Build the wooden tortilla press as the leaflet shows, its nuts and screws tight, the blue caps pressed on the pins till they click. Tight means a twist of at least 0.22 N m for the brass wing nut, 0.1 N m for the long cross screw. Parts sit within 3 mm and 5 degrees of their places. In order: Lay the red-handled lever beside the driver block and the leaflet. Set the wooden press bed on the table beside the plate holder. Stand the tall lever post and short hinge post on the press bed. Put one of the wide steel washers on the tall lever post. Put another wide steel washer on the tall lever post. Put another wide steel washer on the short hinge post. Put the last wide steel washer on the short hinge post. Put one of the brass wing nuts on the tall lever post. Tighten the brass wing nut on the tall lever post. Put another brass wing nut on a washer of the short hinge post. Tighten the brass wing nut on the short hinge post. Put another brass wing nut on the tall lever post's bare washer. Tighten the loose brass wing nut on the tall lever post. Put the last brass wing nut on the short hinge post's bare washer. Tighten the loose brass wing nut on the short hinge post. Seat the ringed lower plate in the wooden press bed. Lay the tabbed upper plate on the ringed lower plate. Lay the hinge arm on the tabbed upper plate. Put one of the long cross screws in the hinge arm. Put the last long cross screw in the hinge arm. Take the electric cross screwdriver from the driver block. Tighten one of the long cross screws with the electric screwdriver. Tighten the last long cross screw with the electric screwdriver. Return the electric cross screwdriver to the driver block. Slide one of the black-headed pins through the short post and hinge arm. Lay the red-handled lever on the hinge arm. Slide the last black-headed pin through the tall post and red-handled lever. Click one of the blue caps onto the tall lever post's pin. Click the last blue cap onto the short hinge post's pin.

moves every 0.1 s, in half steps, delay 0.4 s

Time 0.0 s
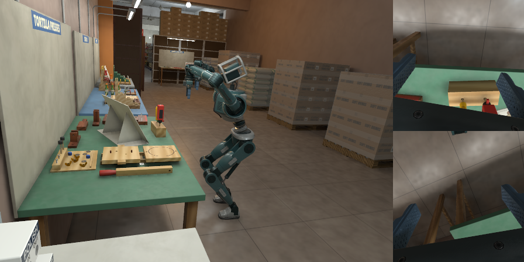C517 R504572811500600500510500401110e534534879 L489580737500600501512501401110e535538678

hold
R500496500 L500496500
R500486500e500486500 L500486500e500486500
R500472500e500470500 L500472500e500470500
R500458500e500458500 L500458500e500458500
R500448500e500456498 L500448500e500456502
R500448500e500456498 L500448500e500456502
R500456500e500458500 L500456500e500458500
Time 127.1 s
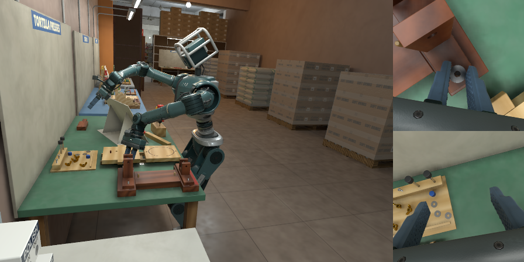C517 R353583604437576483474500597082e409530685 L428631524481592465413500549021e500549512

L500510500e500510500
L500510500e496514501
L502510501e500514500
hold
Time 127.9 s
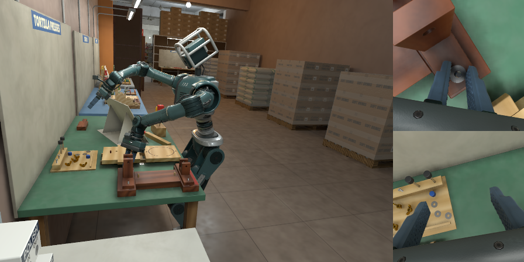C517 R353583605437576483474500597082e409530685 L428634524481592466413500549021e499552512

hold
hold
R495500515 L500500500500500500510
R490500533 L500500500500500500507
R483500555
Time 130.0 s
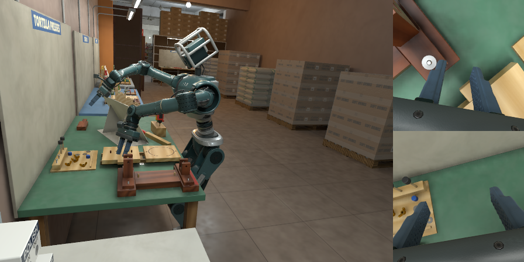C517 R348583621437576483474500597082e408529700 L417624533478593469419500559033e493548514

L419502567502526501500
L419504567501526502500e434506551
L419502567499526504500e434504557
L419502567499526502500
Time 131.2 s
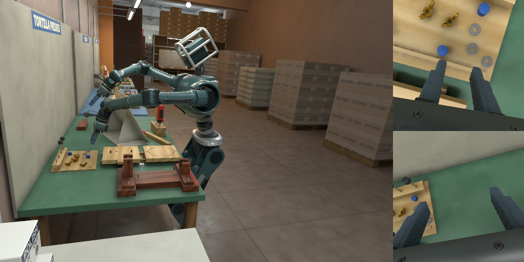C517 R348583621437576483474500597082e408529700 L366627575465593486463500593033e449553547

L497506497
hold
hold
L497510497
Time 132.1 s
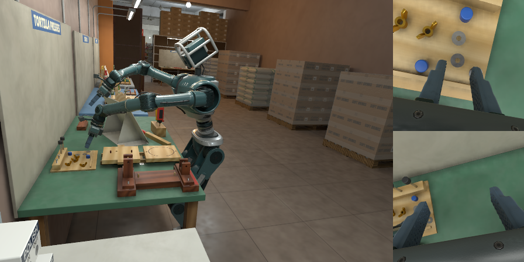C517 R348583621437576483474500597082e408529700 L358634576464592487468500595033e445561556

L494512498
L498504499
hold
hold
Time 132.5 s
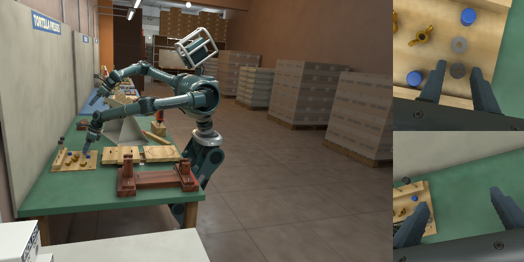C517 R348583621438576483474500597082e408529700 L355642575463592487468500595033e443567562

hold
L500504500
L500508500
L500512500
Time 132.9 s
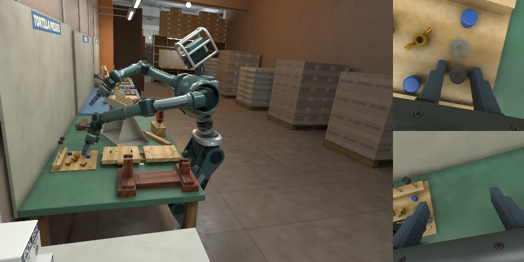C517 R348583621437576483474500597082e408529700 L354644575463592487468500595033e443569564

L500500500
hold
hold
hold
hold
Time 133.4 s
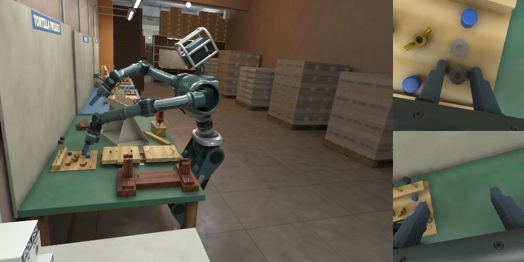C517 R348583621437576483474500597082e408529700 L354645575463592487468500595033e443569564

hold
hold
L500502500500500500485
hold
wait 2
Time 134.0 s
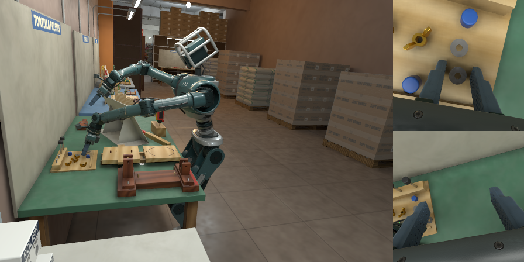C517 R348583621437576483474500597082e408529700 L354645575463592487468500595033e443569564

L499500502
L500496500502500501496
L500486500
L500466500500500500500
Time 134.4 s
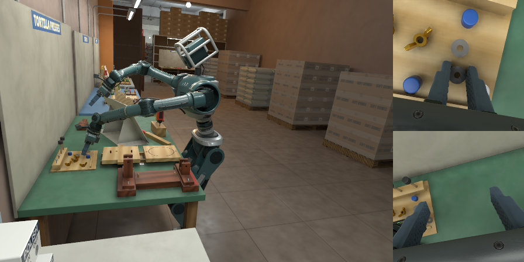C517 R348583621437576483474500597082e408529700 L354645575463592487468500595021e443569564

L499452502
L500454500
L501464498
L500480500
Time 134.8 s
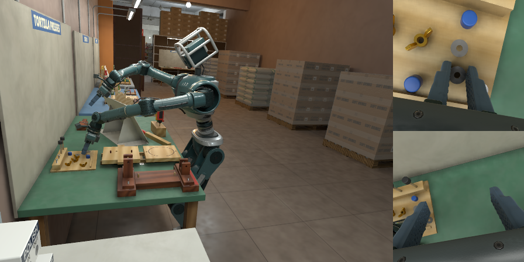C517 R348583621438576483474500597082e408529700 L354643575463592488468499595021e443568563

hold
L500500500
hold
L501500498500502500500
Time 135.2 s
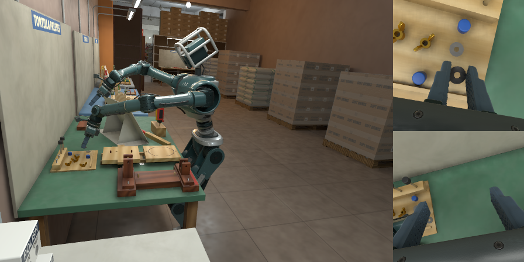C517 R348583621437576483474500597082e408529700 L354634575463592488468500595021e443563560

L500494485501506498500
L499486470501510498500
L499476448499518496500
L499466429497526495500
L500458412498530493500
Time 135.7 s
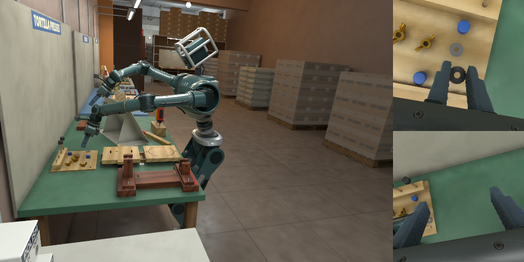C517 R348583621437576483474500597082e408529700 L354633575463592488468500595021e443562560

L501458408500532494500
L504460405500534494500
L512466407497534495500
L527474410497534495500
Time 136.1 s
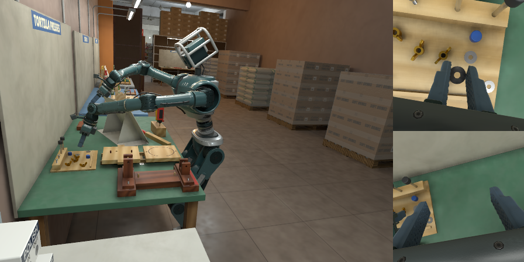C517 R348583621437576483474500597082e408529700 L354629565464593492481501598021e445561555

L542484410499534496500
L553494414499534496500
L561500416499536498500
L567502418501536498500
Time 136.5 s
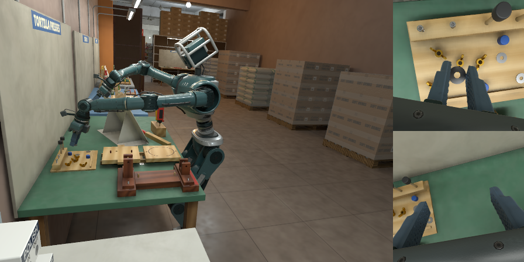C517 R348583621437576483474500597082e408529700 L355620545468595501505501600021e447559551

L568500420501534496500
L570500421501534498500
L573500426502536499500
L578502430502534499500
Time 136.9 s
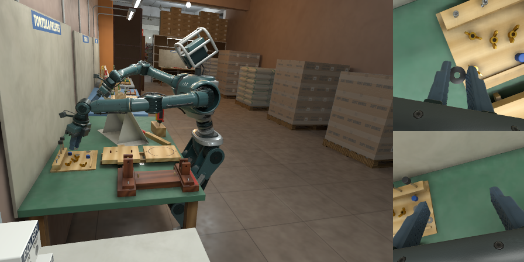C517 R348583621438576483474500597082e408529700 L366618526472596508531501595021e454559540

L581500433502534501500
L583500433502536501500
L584500436504536501500
L589500448504534501500
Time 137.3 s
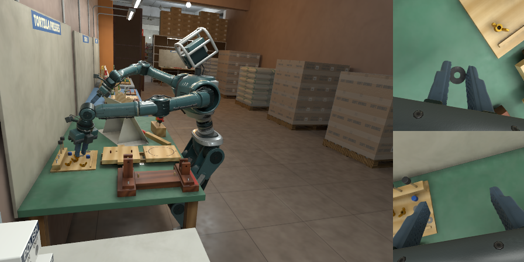C517 R348583621438576483474500597082e408529700 L381618509476596516554499584021e463559530

L594500460503534503500
L602500475503534503500
L604500488505534504500
L604502494505532504500
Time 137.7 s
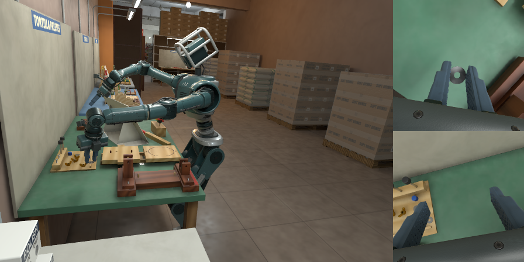C517 R348583621437576483474500597082e408529700 L399618495481595524574498567021e472560524

L599508497505530504500
L580520497505526504500
L557534499504520501500
L532538499502510501500
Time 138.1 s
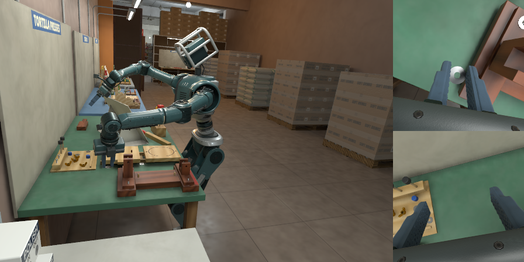C517 R348583621438576483474500597082e408529700 L420618489485594531588498547021e490560515

L513532500
L502518501
L500508500
hold
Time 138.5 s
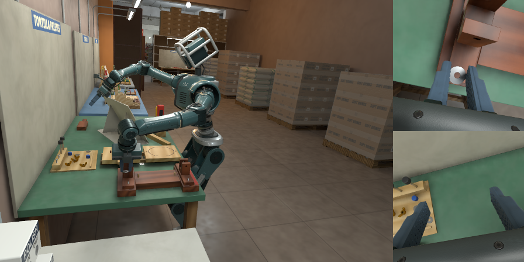C517 R348583621437576483474500597082e408529700 L438622489489592537596500529021e505561511

L500500500500502500500
hold
hold
L499510504
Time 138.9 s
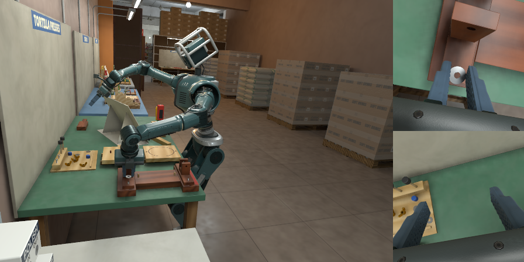C517 R348583621438576483474500597082e408529700 L440626489489592537596500528021e505562511

L498520506
L498524506
L499522502
hold
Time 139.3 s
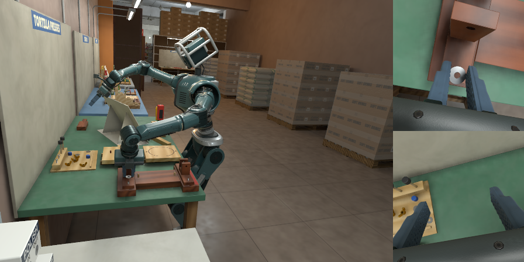C517 R348583621437576483474500597082e408529700 L440626489490592537596500527021e505562511

L500504500
hold
hold
L500502500
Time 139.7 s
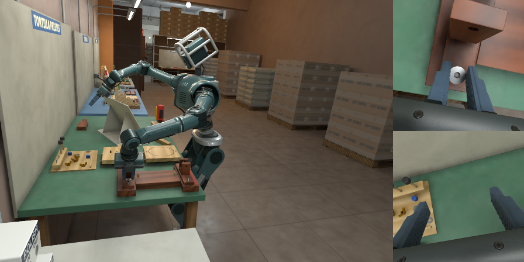C517 R348583621437576483474500597082e408529700 L439631490490592537596500527021e505564511

L501506498
L501510498501500498500
L500510500
L500510500
L500510500
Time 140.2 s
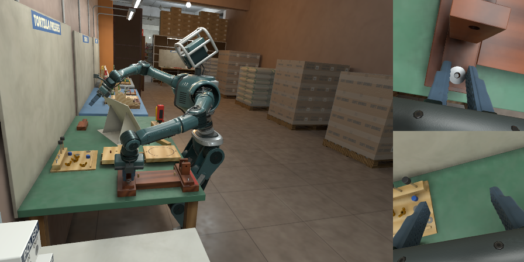C517 R348583621437576483474500597082e408529700 L439632490490592537596500527021e505564512

L500512500
hold
L500500500
hold
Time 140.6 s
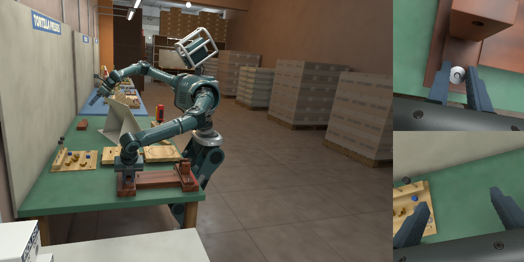C517 R348583621437576483474500597082e408529700 L439634489490592538596499527021e504565512

hold
hold
hold
hold
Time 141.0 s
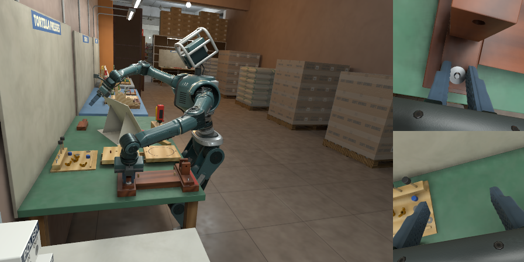C517 R348583621437576483474500597082e408529700 L439634489491592538596499527021e503565512

L500500500500500500510
L500500500500500500507
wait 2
L500496500
L500488500
L500476500
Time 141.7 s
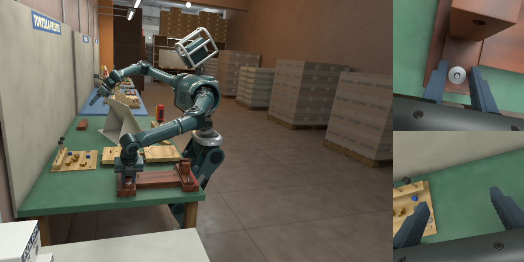C517 R348583621437576483474500597082e408529700 L439634489490592538596499527030e503565512

L500460500
L500452500
L500460500
L497470503502500501505
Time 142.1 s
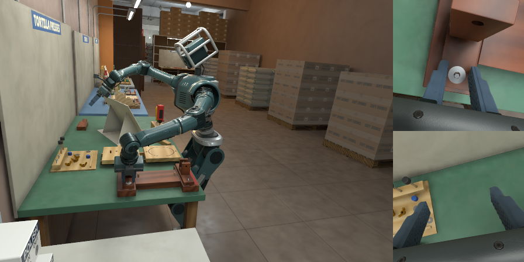C517 R348583621437576483474500597082e408529700 L439633489490592538596499527028e504565512

L494472506500498500500
L488462511500494500500
L478442518500492500500
L469424526498490499500
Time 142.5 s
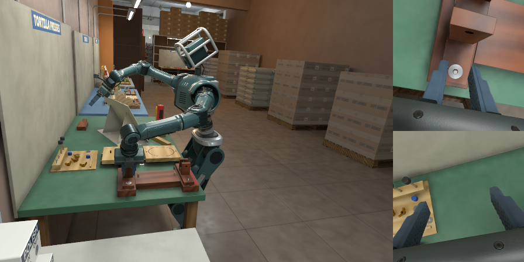C517 R348583621437576483474500597082e408529700 L439625489490592537596499527028e506562511

L465416533498488499500
L462418536499484498500
L451430544499482498500
L442452553498478499500
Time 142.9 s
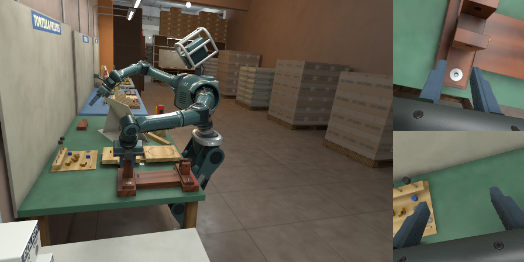C517 R348583621437576483474500597082e408529700 L437616492489592537595499531033e506559511

L433476563498476499500
L428490572498472499500
L425498575498470499500e460494509
L426500578500470500500e455494509
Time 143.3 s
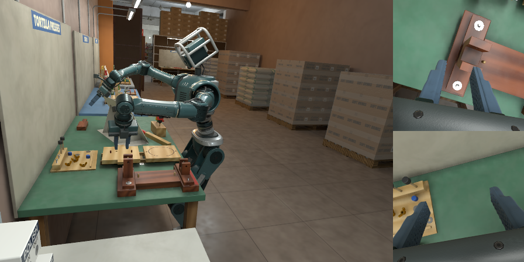C517 R348583621437576483474500597082e408529700 L428599500486593534591499541033e504555511

L427500580500472500500e452496515
L429500581500472500500e449498518
L429498581499470502500e448496520
L431500581499472502500e447498524
